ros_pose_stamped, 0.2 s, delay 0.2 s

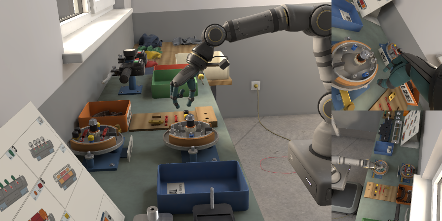R 541 53 116, 5 -4 -100, 90 43 3, 15, tips 13 18 104, 13 54 105, 5 36 61. Base. Camera 569 1071 463, 2 -94 -34, -100 0 -5
pose: {position: {x: 0.5412, y: 0.0526, z: 0.1155}, orientation: {x: 0.532, y: 0.846, z: -0.002, w: 0.032}}
gripper: {position: 0.0148}
thumb: {thumb_x: 0.0128, thumb_y: 0.0179, thumb_z: 0.1043}
index: {index_x: 0.0134, index_y: 0.0543, index_z: 0.1048}
middle: {middle_x: 0.0054, middle_y: 0.0364, middle_z: 0.0615}
base: {forward: 0.0000, left: 0.0000, turn_left: 0.000}

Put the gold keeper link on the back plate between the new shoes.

pose: {position: {x: 0.5639, y: 0.0064, z: 0.0982}, orientation: {x: 0.381, y: 0.921, z: -0.018, w: 0.073}}
gripper: {position: 0.0120}
thumb: {thumb_x: 0.0128, thumb_y: 0.0210, thumb_z: 0.1044}
index: {index_x: 0.0128, index_y: 0.0564, index_z: 0.1052}
middle: {middle_x: 0.0047, middle_y: 0.0364, middle_z: 0.0628}
